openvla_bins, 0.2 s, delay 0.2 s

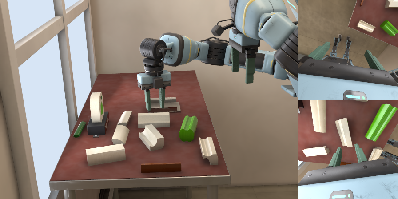R 22 22 1460, 4 94 33, 94 -15 31, 41. L 270 -77 1182, 5 94 34, -13 -34 93, 110. Base. Camera 1556, -5 -94 -34

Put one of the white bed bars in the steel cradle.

128 138 131 128 128 128 111 128 128 128 128 128 128 255 128 128 128
